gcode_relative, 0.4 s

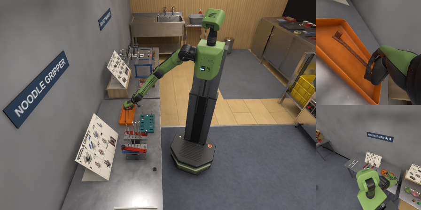R 240 -661 816, -23 -20 -95, 52 -85 6, 0, tips 18 37 106, 20 53 108, 7 45 63, -10 43 57. Base. Camera 1303 133 1973, -70 -31 -65, -39 92 -2

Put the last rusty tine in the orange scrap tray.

G91 G1 X-0.7 Y0.1 Z-19.2 A1.1 B0.6 C-0.1 S0.0
